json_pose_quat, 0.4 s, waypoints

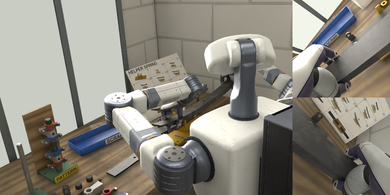R 668 -574 952, 10 -24 -97, 95 30 2, 21, tips 16 27 123, 22 66 125, 7 61 124, -10 43 56, -22 42 51. L 522 -92 951, -1 14 -99, -98 -20 -2, 22, tips 17 -27 123, 24 -68 125, 4 -60 124, -10 -43 56, -22 -42 51. Base. Camera -497 611 1598, 80 -46 -38, -53 -84 -9
{"right": {"position": [0.668, -0.574, 0.952], "rotation": [0.111, 0.589, 0.798, -0.069], "gripper": 0.021, "thumb": [0.016, 0.027, 0.123], "index": [0.022, 0.066, 0.125], "middle": [0.007, 0.061, 0.124], "ring": [-0.010, 0.043, 0.056], "little": [-0.022, 0.042, 0.051]}, "left": {"position": [0.522, -0.092, 0.951], "rotation": [0.050, -0.773, 0.630, 0.047], "gripper": 0.022, "thumb": [0.017, -0.027, 0.123], "index": [0.024, -0.068, 0.125], "middle": [0.004, -0.060, 0.124], "ring": [-0.010, -0.043, 0.056], "little": [-0.022, -0.042, 0.051]}, "base": [0.000, 0.000, 0.000]}

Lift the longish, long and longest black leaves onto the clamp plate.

{"right": {"position": [0.645, -0.579, 0.909], "rotation": [0.112, 0.589, 0.798, -0.067], "gripper": 0.006, "thumb": [0.020, 0.065, 0.106], "index": [0.020, 0.044, 0.117], "middle": [0.005, 0.044, 0.116], "little": [-0.021, 0.042, 0.051]}, "left": {"position": [0.499, -0.102, 0.911], "rotation": [0.049, -0.774, 0.630, 0.039], "gripper": 0.007, "thumb": [0.020, -0.064, 0.107], "index": [0.021, -0.046, 0.118], "middle": [0.005, -0.043, 0.115], "little": [-0.021, -0.042, 0.051]}}
